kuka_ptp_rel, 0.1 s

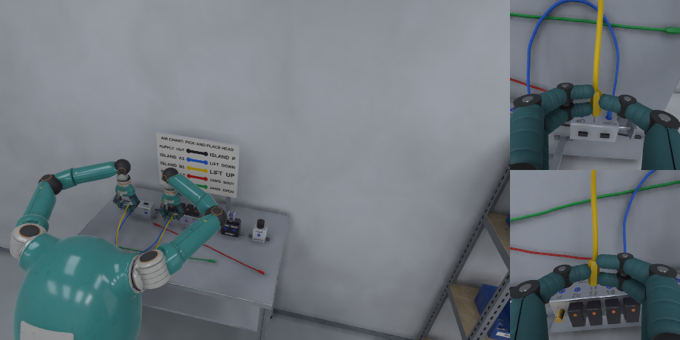R joints 99 50 -61 93 94 -101 -21, 499 -111 157, -2 1 -100, 7 100 1, 5, tips 0 -13 130, 12 10 131, -12 9 131. L joints 100 50 -62 94 94 -101 -21, 499 113 159, 0 1 -100, -7 100 1, 5, tips 0 13 129, 12 -9 131, -12 -9 131. Torso joints 452. Base. Camera -743 -681 1258, 84 13 -52, 20 -98 8

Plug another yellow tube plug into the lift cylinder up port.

R: PTP_REL {A1 -0.94, A2 -1.97, A3 -0.91, A4 -2.63, A5 -1.89, A6 1.48, A7 -2.26}
R: GRIP(0.0)
R: SET_thumb({thumb_x 0.0, thumb_y 1.0, thumb_z -0.5})
R: SET_index({index_x 0.0, index_y -1.0, index_z 0.0})
L: PTP_REL {A1 -1.01, A2 -1.79, A3 -0.87, A4 -2.54, A5 -1.72, A6 1.35, A7 -2.31}
L: GRIP(0.0)
